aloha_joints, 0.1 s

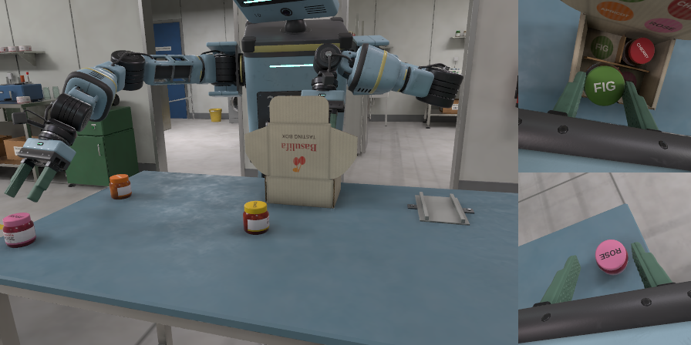R joints 116 54 -121 57 77 -34 44, 686 -596 106, 64 -29 -71, -41 -91 0, 66. L joints 97 25 -74 123 66 -100 77, 419 46 156, 34 -11 -93, -26 -97 3, 48. Torso joints 467. Base. Camera 1433 -60 355, -96 -5 -28, -5 100 -3
[1.690, 0.441, -1.283, 2.150, 1.159, -1.742, 1.342, 0.43, 2.027, 0.938, -2.105, 1.003, 1.339, -0.599, 0.769, 0.60, 0.467, 0.000, 0.000, 0.000]

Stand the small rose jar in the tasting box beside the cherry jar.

[1.679, 0.428, -1.296, 2.066, 1.119, -1.698, 1.277, 0.35, 1.972, 0.902, -2.088, 0.925, 1.373, -0.570, 0.738, 0.60, 0.467, 0.000, 0.000, 0.000]
